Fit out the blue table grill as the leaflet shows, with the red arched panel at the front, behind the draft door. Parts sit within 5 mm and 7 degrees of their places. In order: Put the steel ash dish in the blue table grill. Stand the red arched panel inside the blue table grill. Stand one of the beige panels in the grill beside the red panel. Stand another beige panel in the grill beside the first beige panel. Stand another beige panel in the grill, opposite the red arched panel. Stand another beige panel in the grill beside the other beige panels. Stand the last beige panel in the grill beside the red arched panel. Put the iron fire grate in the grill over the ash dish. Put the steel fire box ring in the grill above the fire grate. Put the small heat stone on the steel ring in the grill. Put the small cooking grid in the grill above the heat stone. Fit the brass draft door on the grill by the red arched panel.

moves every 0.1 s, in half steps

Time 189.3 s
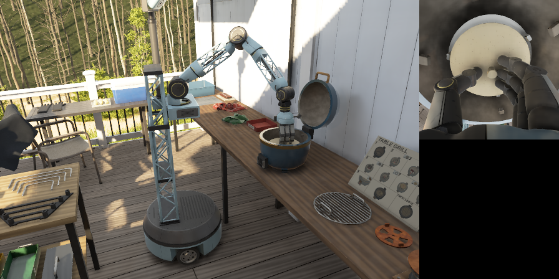C523 R604682674501600494510494401031t500472675i530526678m500527678r470526678e543538743

R502486494t500496501
R502466488t500498501
R499436492t500501500e480472512
R500412497
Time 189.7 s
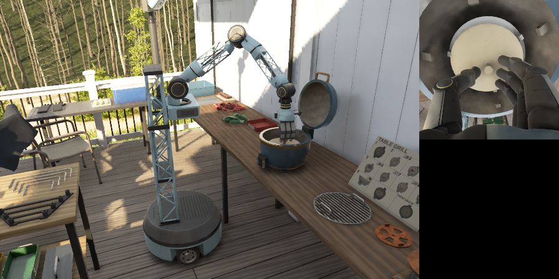C523 R604675673501600494510494401033t500470676i530527678m500526678r470526678e541535743

R502410501
R500424500
R500456500
hold
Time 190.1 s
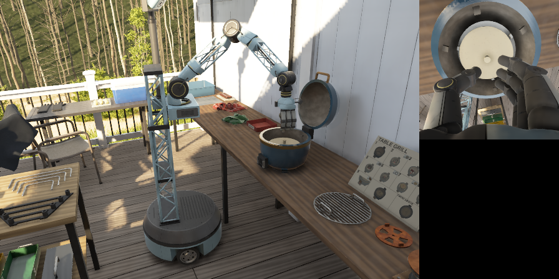C523 R604659673501600494510494401032t500471676i530527678m500526678r470526678e534527746

hold
R501502498
hold
hold
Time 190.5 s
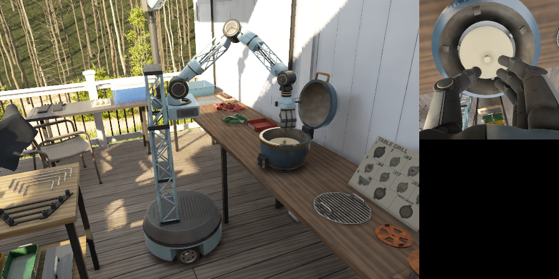C523 R604659673501600494510494401032t500471676i530527678m500526678r470526678e535528746

B499500498
B496500492
B491500482
B486500472
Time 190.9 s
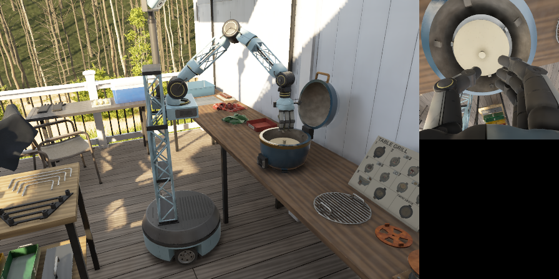C523 R599659666501600494506494400032t500471676i530527678m500526678r470526678e533528743

R497500495 B481501463
B477501454
B473501448
B470502442
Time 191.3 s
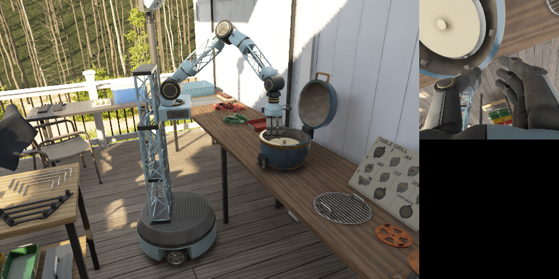C523 R576659641500600494492494400032t500471676i530527678m500526678r470526678e523528727

R497498500 B467502435
B465502431
B463503427
R500498500 B461503424
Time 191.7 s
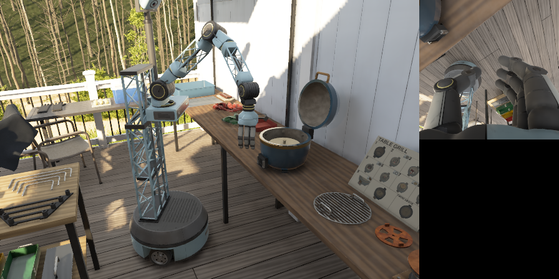C523 R535659609498600494471494405032t500471676i530527678m500526678r470526678e503528706

B460503425
B461503425
B462503425
B463503428
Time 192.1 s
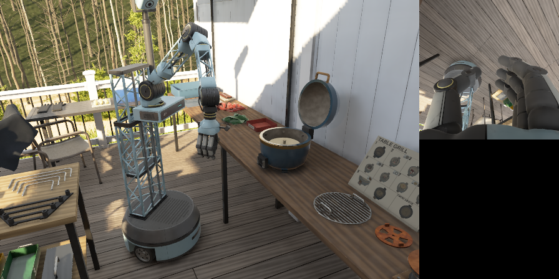C523 R492659589497600495453494412032t500471676i530527678m500526678r470526678e476528688

B465502433
B468502438
B470502442
B474502448
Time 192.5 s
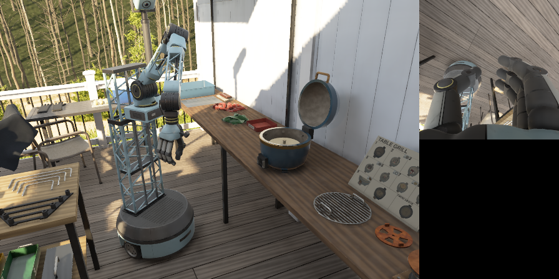C523 R443659577496600495435494424032t500471676i530527678m500526678r470526678e451528678

R500500503 B478501457
B482501466
B487501474
R501500498 B492501483
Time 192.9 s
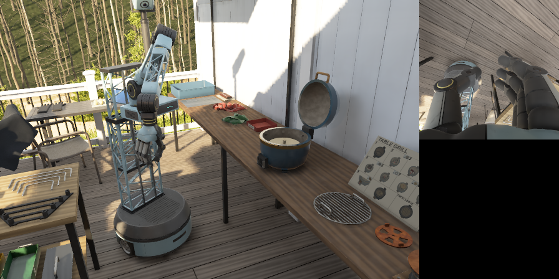C523 R420659575496600496428494431032t500471676i530527678m500526678r470526678e436527675

R506500499 B497501492
B503501498
B512501500
B521501500
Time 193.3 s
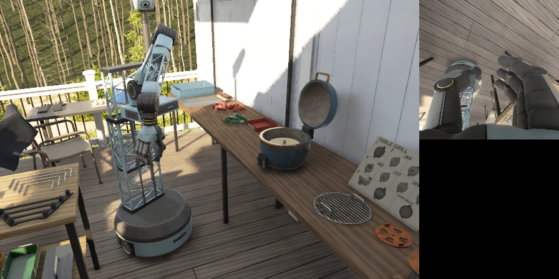C523 R424659574496600495428494430032t500471676i530527678m500526678r470526678e436527674

B531501499
B539500499
B546500500
B553500503
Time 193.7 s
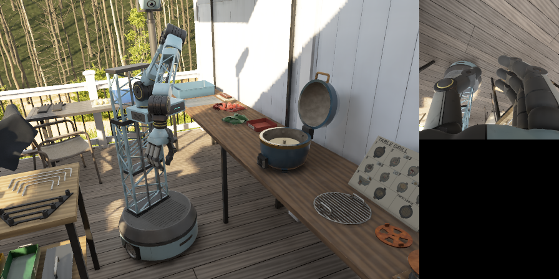C523 R439659563496600495429494430032t500471676i530527678m500526678r470526678e450528664

B559500505
B564500506
B567500507
B569500508
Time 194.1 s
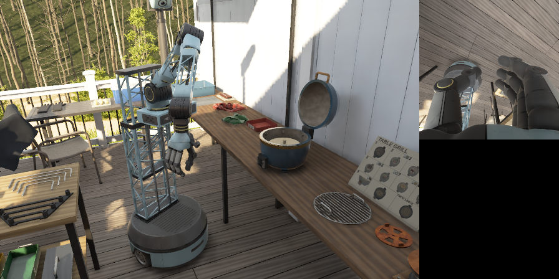C523 R465659547496600495431494428032t500471676i530527678m500526678r470526678e472528649

R500500500 B570500508
B570500508
B568500508
B565500509
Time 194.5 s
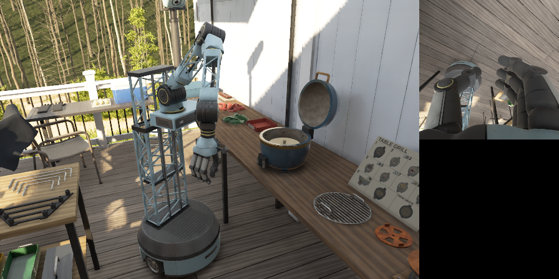C523 R493659530496600495432494427032t500471676i530527678m500526678r470526678e498528633

B561501509
B556500508
B550500505
B542500505
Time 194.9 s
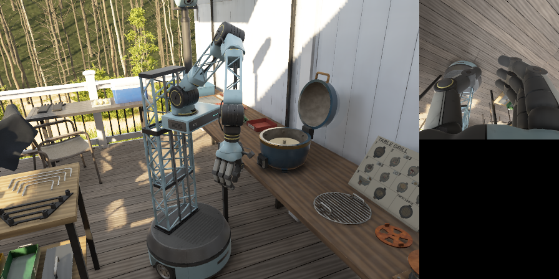C523 R515659518496600495434494425032t500471676i530527678m500526678r470526678e519528620

B534500505
B525500503
B516500503
B507500502
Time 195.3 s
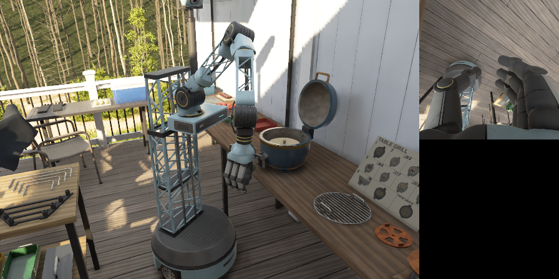C523 R525659513496600495435494425032t500471676i530527678m500526678r470526678e530528614

hold
hold
hold
hold
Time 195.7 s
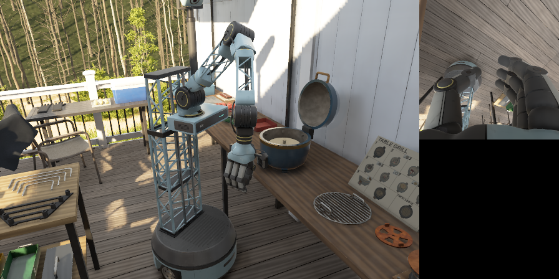C523 R524659513496600495435494425032t500471676i530527678m500526678r470526678e530528614

R521494506485504493500t500498500i500503500m500503500r500503500 B500500500
R547488512471510485500t500494500i500506500m500506500r500507500
R581482524463512476500t500491500i500509500m500510500r500509500
R606482528461512472500t500489500i500511500m500511500r500511500
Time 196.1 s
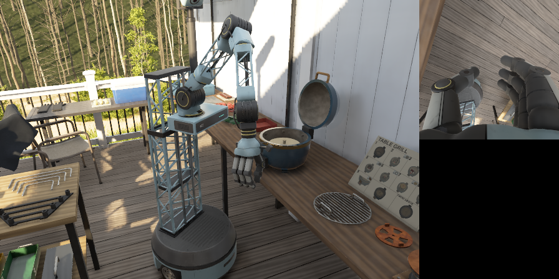C523 R534657515506597478429489430042t500466676i530532678m500532679r470532678e528520622

R619488531465510470500t500488500i500511500m500512500r500511500
R623494534472510470500t500488500i500512500m500511500r500512500
R619502534481508472500t500487500i500512500m500512500r500512500
R619506534488506473500t500487500i500512500m500512500r500512500
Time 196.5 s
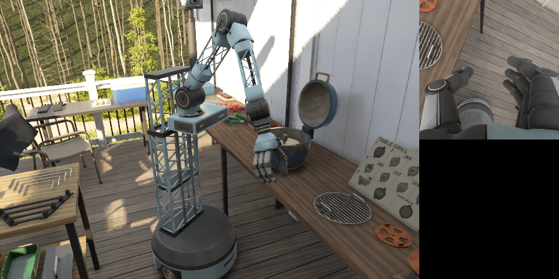C523 R563656522524587457421491439073t500451676i530548679m500547679r470548678e523513629

R619510534494506475500t500487500i500511500m500512500r500512500
R621514538499506479500t500488500i500511500m500511500r500511500
R624520540505506481500t500488500i500512500m500511500r500511500
R621522538508506483500t500488499i500512499m500511499r500511499
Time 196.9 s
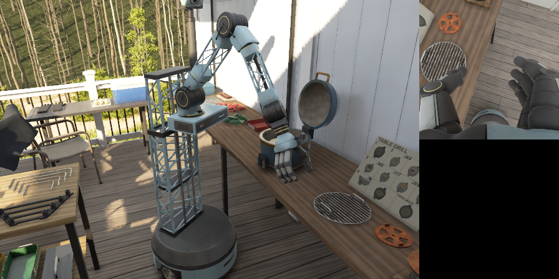C523 R589659530534583456418504443101t500437676i530562679m500561679r470561678e524515626

R606522534510506487500t500487499i500512499m500512499r500512499
R592522530511504493500t500490500i500509500m500510500r500510500e565534524
R584522529512504497500t500493500m500506500e562536521
R584528529516506500500e568544524
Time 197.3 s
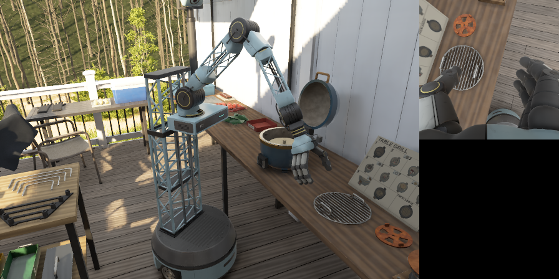C523 R606664536536585462416511447122t500427676i530572678m500572678r470572678e538523631

R590532531517506501500e579554532
R592540535521508506500e590570541
R592542535521508512500e594584542
R588546534522508515500e579588522
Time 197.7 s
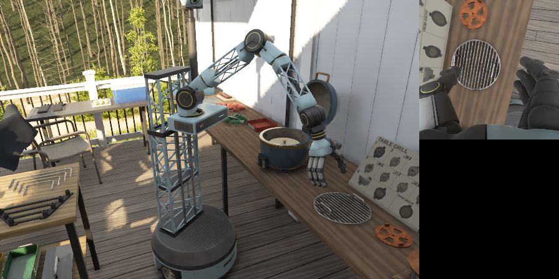C523 R628673544528593475412514454123t500426676i530573678m500572678r470573678e557538639

R585552535523508519500e559588493
R578558531524510522500e545594467
R567558525524510522500e533596452
R554560522523510523500e524600447
